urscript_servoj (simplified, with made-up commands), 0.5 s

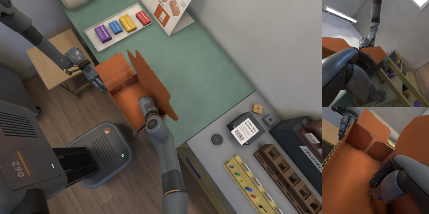R joints 55 54 -95 95 -53 11 112, 452 0 802, 6 19 -98, 28 94 20, 5, tips 17 37 124, 24 58 125, 6 58 125, -14 59 121. L joints 42 70 -120 91 34 68 -1, 329 212 758, 17 -71 -68, -10 68 -73, 47, tips 17 -15 123, 26 -79 124, 6 -79 124, -15 -79 121. Torso joints 681. Base. Camera 377 -180 1595, 18 16 -97, 82 -56 6
right: servoj([0.9677, 0.9392, -1.6518, 1.6600, -0.9211, 0.1836, 1.9593])
right: rq_move(243)
right: set_thumb([0.017, 0.037, 0.124])
right: set_index([0.024, 0.058, 0.125])
right: set_middle([0.006, 0.058, 0.125])
right: set_ring([-0.014, 0.059, 0.121])
left: servoj([0.7374, 1.2294, -2.1001, 1.5928, 0.5989, 1.1888, -0.0148])
left: rq_move(131)
left: set_thumb([0.017, -0.015, 0.123])
left: set_index([0.026, -0.079, 0.124])
left: set_middle([0.006, -0.079, 0.124])
left: set_ring([-0.015, -0.079, 0.121])
set_torso([0.681])
set_base([0.000, 0.000, 0.0000])

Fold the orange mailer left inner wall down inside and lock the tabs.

right: servoj([0.9159, 0.9215, -1.6263, 1.6247, -0.9173, 0.1974, 1.9132])
right: rq_move(178)
right: set_thumb([0.014, 0.013, 0.127])
right: set_index([0.024, 0.058, 0.124])
left: servoj([0.7975, 1.3000, -2.0828, 1.6581, 0.5590, 1.1559, 0.0057])
left: rq_move(113)
left: set_thumb([0.017, -0.012, 0.123])
left: set_index([0.027, -0.082, 0.124])
left: set_middle([0.006, -0.085, 0.124])
left: set_ring([-0.016, -0.082, 0.121])
set_torso([0.680])
set_base([0.000, 0.000, 0.0001])
